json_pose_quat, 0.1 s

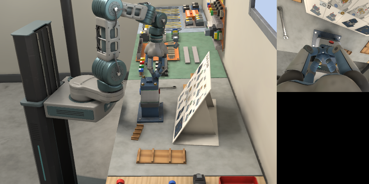R 361 161 992, -4 -8 -100, -33 -94 9, 4, tips 0 -12 157, 13 0 158, 0 11 157, -10 0 157. Base. Camera 767 -1436 1713, -27 86 -44, 96 27 -5
{"arm": {"position": [0.361, 0.161, 0.992], "rotation": [0.041, 0.985, -0.169, -0.011], "gripper": 0.004, "thumb": [0.000, -0.012, 0.157], "index": [0.013, 0.000, 0.158], "middle": [0.000, 0.011, 0.157], "ring": [-0.010, 0.000, 0.157]}, "base": [0.000, 0.000, 0.000]}

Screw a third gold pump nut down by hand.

{"arm": {"position": [0.360, 0.160, 0.990], "rotation": [0.042, 0.986, -0.161, -0.014], "gripper": 0.000, "thumb": [0.000, -0.011, 0.157], "index": [0.008, 0.000, 0.156], "middle": [0.000, 0.008, 0.156], "ring": [-0.009, 0.000, 0.156]}}
